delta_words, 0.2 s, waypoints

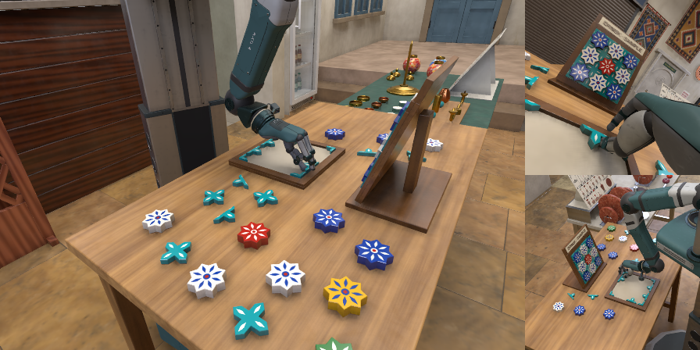R 95 363 682, 42 89 -18, 56 -41 -72, 6, tips 15 32 125, 15 62 126, 6 44 74. Base. Camera 392, -2 49 87, 100 4 0

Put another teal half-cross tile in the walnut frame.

R right 4 near 2 tipnear 1 ccw 1 tipleft 1 close 1t500500500i500500500m500500500 B500500500
